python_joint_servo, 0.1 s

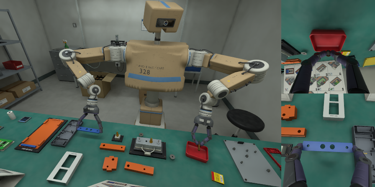R joints 92 66 -123 127 -35 -45 -139, 401 -354 60, 57 0 -82, 0 -100 0, 126, tips 0 -76 145, 0 71 145. L joints 97 51 -119 126 -50 -37 54, 409 274 75, 49 -9 -87, 19 98 0, 7, tips 0 13 146, 0 -11 147. Torso joints 507. Base. Camera 903 9 641, -85 -10 -51, -14 99 3
right.servo_j([1.611, 1.160, -2.155, 2.210, -0.617, -0.786, -2.434])
right.gripper.move(0.126)
right.move_thumb(0.000, -0.076, 0.145)
right.move_index(0.000, 0.071, 0.145)
left.servo_j([1.689, 0.885, -2.083, 2.199, -0.870, -0.645, 0.941])
left.gripper.move(0.007)
left.move_thumb(0.000, 0.013, 0.146)
left.move_index(0.000, -0.011, 0.147)
torso.move(0.507)
base.move(0.000, 0.000, 0.000)

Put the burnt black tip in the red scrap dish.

right.gripper.move(0.116)
right.move_thumb(0.000, -0.056, 0.151)
right.move_index(0.000, 0.041, 0.150)
left.servo_j([1.634, 0.880, -2.089, 2.169, -0.816, -0.678, 0.891])
left.gripper.move(0.000)
left.move_thumb(0.000, 0.006, 0.143)
left.move_index(0.000, 0.000, 0.142)
